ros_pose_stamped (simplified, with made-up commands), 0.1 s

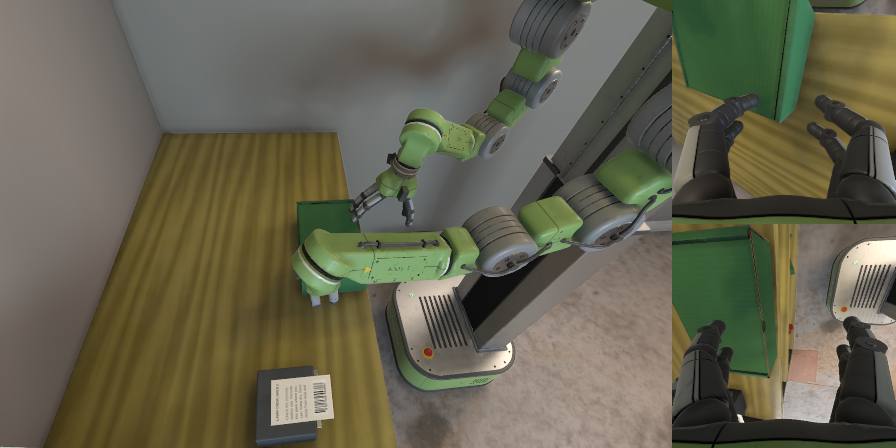R 419 -16 920, 17 1 -98, -98 -1 -17, 126, tips 18 -74 147, 18 74 147, -18 74 147, -18 -74 147. L 592 144 904, -3 -43 -90, -13 90 -43, 61, tips 19 42 147, 18 -35 147, -18 -59 147, -18 37 146. Base. Camera 640 532 1546, -12 -64 -76, -99 11 7
right_pose: {position: {x: 0.4194, y: -0.0160, z: 0.9198}, orientation: {x: -0.709, y: 0.699, z: -0.059, w: 0.064}}
right_gripper: {position: 0.1261}
right_thumb: {thumb_x: 0.0183, thumb_y: -0.0736, thumb_z: 0.1470}
right_index: {index_x: 0.0184, index_y: 0.0744, index_z: 0.1469}
right_middle: {middle_x: -0.0184, middle_y: 0.0744, middle_z: 0.1471}
right_ring: {ring_x: -0.0184, ring_y: -0.0740, ring_z: 0.1465}
left_pose: {position: {x: 0.5917, y: 0.1444, z: 0.9042}, orientation: {x: 0.060, y: -0.973, z: 0.221, w: 0.030}}
left_gripper: {position: 0.0612}
left_thumb: {thumb_x: 0.0186, thumb_y: 0.0418, thumb_z: 0.1468}
left_index: {index_x: 0.0184, index_y: -0.0353, index_z: 0.1466}
left_middle: {middle_x: -0.0184, middle_y: -0.0592, middle_z: 0.1468}
left_ring: {ring_x: -0.0184, ring_y: 0.0372, ring_z: 0.1464}
base: {forward: 0.0000, left: 0.0000, turn_left: 0.000}

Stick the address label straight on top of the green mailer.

right_pose: {position: {x: 0.4191, y: -0.0249, z: 0.9314}, orientation: {x: -0.709, y: 0.700, z: -0.060, w: 0.063}}
right_thumb: {thumb_x: 0.0183, thumb_y: -0.0741, thumb_z: 0.1462}
right_index: {index_x: 0.0184, index_y: 0.0737, index_z: 0.1472}
right_ring: {ring_x: -0.0184, ring_y: -0.0739, ring_z: 0.1467}
left_pose: {position: {x: 0.6014, y: 0.1566, z: 0.9139}, orientation: {x: 0.009, y: -0.981, z: 0.193, w: 0.002}}
left_gripper: {position: 0.0539}
left_thumb: {thumb_x: 0.0186, thumb_y: 0.0372, thumb_z: 0.1468}
left_index: {index_x: 0.0184, index_y: -0.0338, index_z: 0.1466}
left_middle: {middle_x: -0.0184, middle_y: -0.0588, middle_z: 0.1467}
left_ring: {ring_x: -0.0184, ring_y: 0.0338, ring_z: 0.1464}
